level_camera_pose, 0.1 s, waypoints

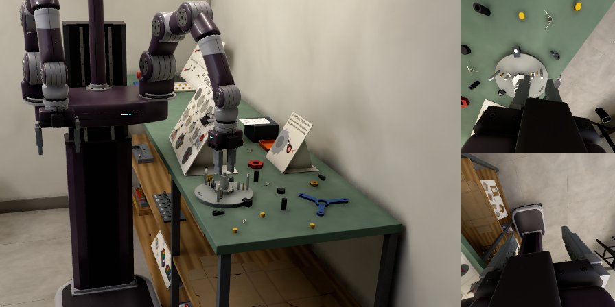R -483 583 1603, 0 100 0, -95 0 -31, 94. L 7 632 1612, 0 100 0, -83 0 -56, 33. Base. Camera 756, 1 34 94, 100 -4 0
R379646651500600500405500469094 L502658653500600500417500444033 B500500500

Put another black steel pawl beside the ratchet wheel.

R379646650500600500405500469094 B606501498
